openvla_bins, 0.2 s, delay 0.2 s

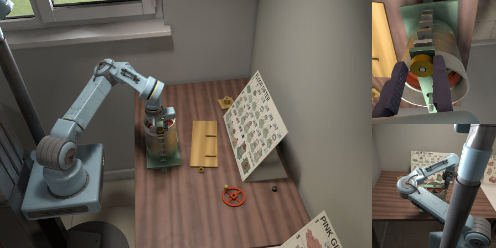R -117 21 1388, 3 74 67, -97 18 -15, 34. Camera 1153, -4 -75 -67

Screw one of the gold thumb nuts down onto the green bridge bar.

131 130 126 125 73 79 121
